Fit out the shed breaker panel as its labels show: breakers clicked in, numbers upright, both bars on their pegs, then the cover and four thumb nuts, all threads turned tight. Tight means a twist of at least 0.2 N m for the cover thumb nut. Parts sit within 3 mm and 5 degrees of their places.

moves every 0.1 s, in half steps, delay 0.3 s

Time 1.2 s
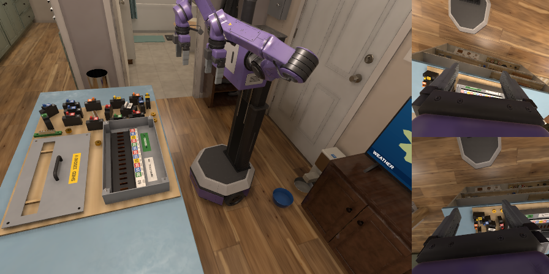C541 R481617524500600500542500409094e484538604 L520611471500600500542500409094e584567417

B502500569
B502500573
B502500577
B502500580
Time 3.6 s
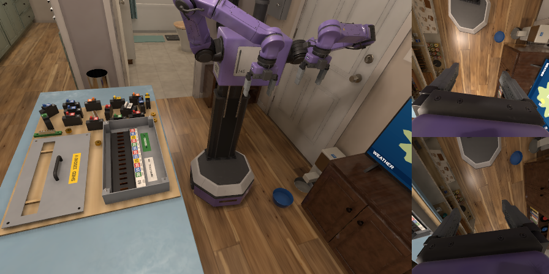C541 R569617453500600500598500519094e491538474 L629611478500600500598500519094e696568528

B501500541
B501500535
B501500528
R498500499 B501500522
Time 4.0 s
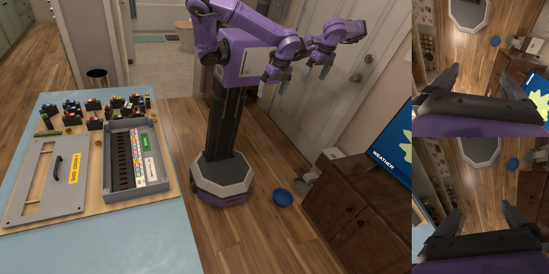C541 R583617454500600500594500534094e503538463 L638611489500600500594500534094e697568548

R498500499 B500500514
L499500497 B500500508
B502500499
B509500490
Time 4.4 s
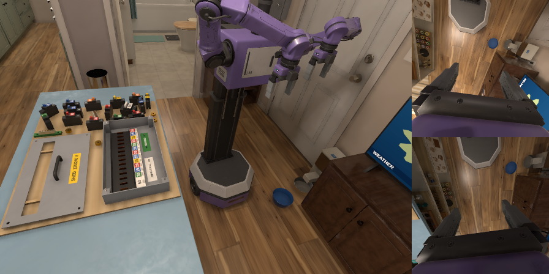C541 R590617455500600500591500542094e510538458 L642611495500600500591500542094e696568558

R499500497 B518500478
L500500494 B527499466
B536499455
R498502493 B544498447
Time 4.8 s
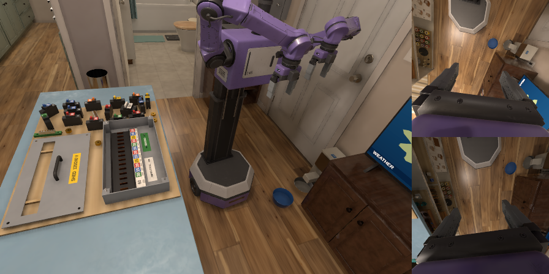C541 R590617455500600500591500542094e510538456 L643611494500600500591500542094e696568557

B551497439
B557496430
B562496425
L497500495 B566495421
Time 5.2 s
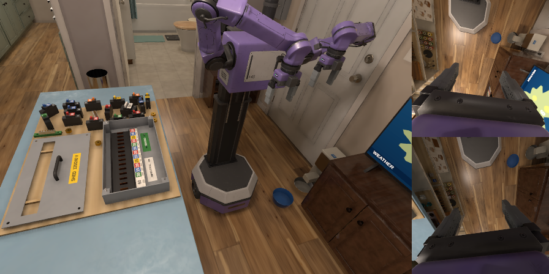C541 R586617440500600500595500532094e506538451 L642611473500600500595500532094e702567530

B568495416
B570494414
B570494415
B569494416
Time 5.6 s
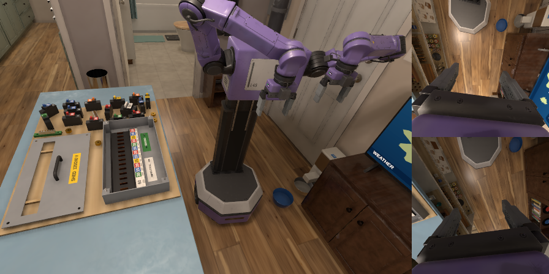C541 R572617415500600500599500511094e496538443 L634611436500600500599500511094e705567479

B567495420
B563495424
B558496429
L499500504 B552496436
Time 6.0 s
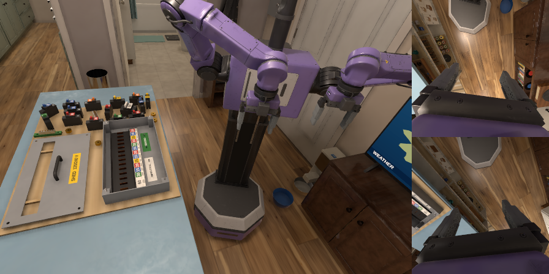C541 R550617391500600500599500487094e483538436 L616611395500600500599500487094e695567421

B546497446
B538498455
B530498466
L505498504 B520499476
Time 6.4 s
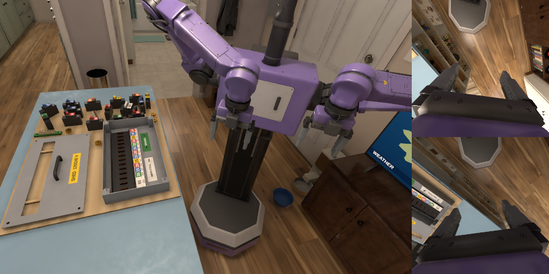C541 R528617374500600500594500467094e472538432 L592611365500600500594500467094e675567374

B511499487
R505498504 L506498506
hold
hold
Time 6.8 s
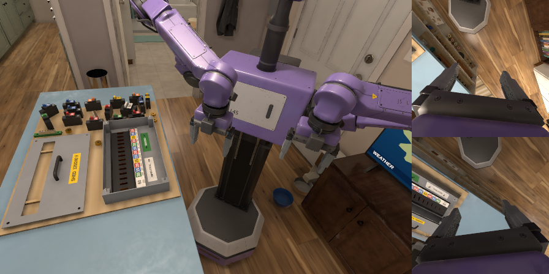C541 R514617367500600500590500457094e465538431 L578611351500600500590500457094e661567352

hold
L497500497
hold
hold
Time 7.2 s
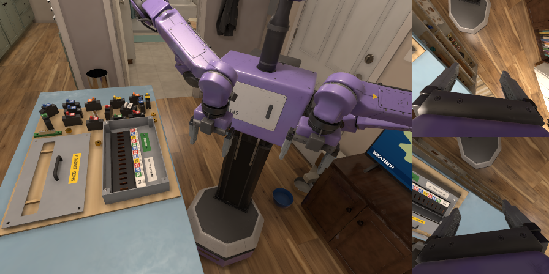C541 R515617367500600500590500457094e465538430 L578611352500600500590500457094e661567351

hold
hold
R497502501
R491504501502502501500
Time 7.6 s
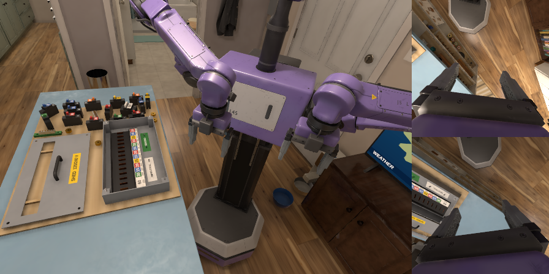C541 R514617367500600500590500456094e465538431 L577611351500600500590500456094e661567350

R482510503504504499500
R473514506508506501500
R463520509513508500500
R454524513515512500500e495502503
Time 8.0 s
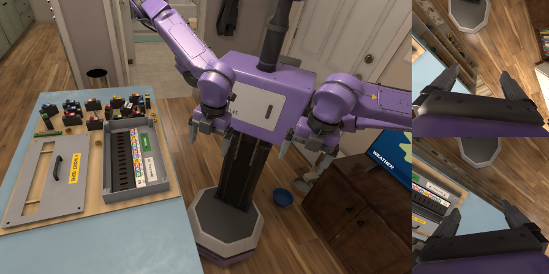C541 R514617367500600500590500456094e465538431 L577611351500600500590500456094e661567350

R444530518517514499500e494504505
R436536524521516500500e492504506
R429540532523518499500e486508506
R423544539526520498500e484510505
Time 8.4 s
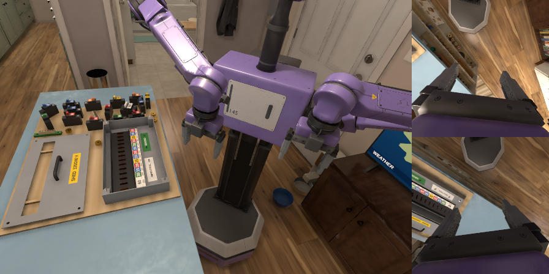C541 R508620369500600507588503452094e463539431 L577611351500600500590500456094e661567350

R418548547528522496500e483510507
R415550557532524493500e482512509
R413550569534528492500e480512510
R413550582537530491500e477514512
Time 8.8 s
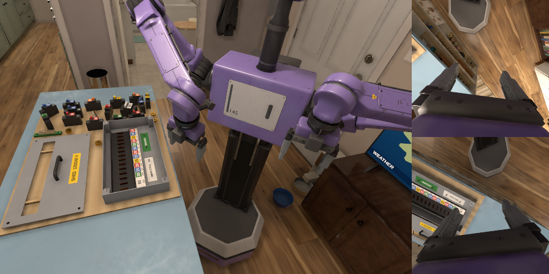C541 R496627374502598520582509444094e461540432 L578611351500600500590500456094e661567350

R416550593539530489500e477516512
R419550604540532485500e477518514
R426548615541534482500e476518516
R433542626540538479500e475518519
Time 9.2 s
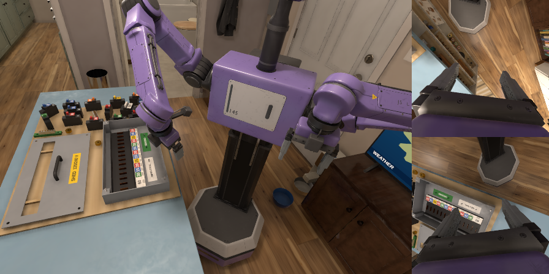C541 R481636385512592538573518434094e457543434 L577611351500600500590500456094e661567350

R443538635541538477500e477518520
R452532644541542475500e476520524
R465526650540542473500e476522524
R478516655539546470500e477522526
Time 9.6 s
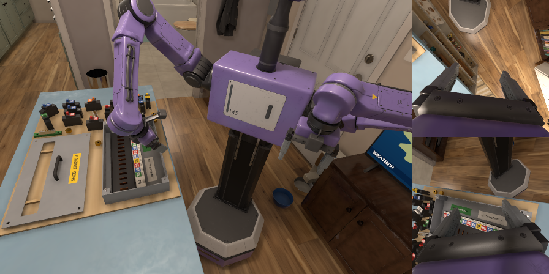C541 R467645404531578554561528426094e452546437 L577611351500600500590500456094e661567350

R492508657537548468500e478522529
R507502657536554467500e478524529
R524502650535560469500
R540508639537572476500
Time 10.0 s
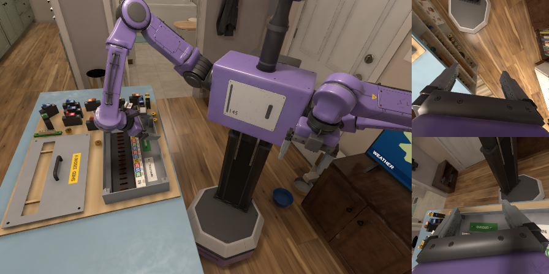C541 R460650430557557559546538419094e448550442 L577611351500600500590500456094e661567350

R553518626542584486500
R559526619550592495500
R561526620558594502500
R559522624562592509500
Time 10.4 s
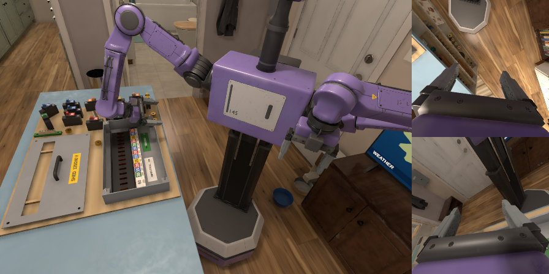C541 R463650456585532542523548416094e444554448 L577611351500600500590500456094e661568350

R554516628559584519500e479542527
R537514627541568536500e486530519
R511512612515540553500e492516504
R480512584488508565500e501496496
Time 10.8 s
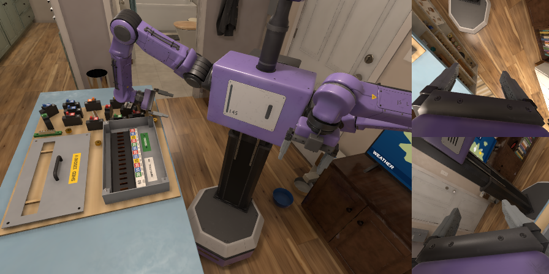C541 R474655477597525497479573435094e439563454 L577611351500600500590500456094e661568350

R457512556472482569500e507484485
R443512534466466569500e510476482
R438510524465458564500e512476481
R435506519466452563500e512474481
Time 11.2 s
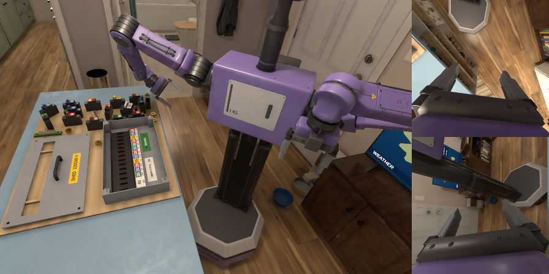C541 R477657497582551472442570458094e437567457 L577611352500600500590500456094e661567350

R435502519471450560500e514474481
R435498519476448557500e514474481
R436496522481446553500e514476483
R438492522486446550500e513478485
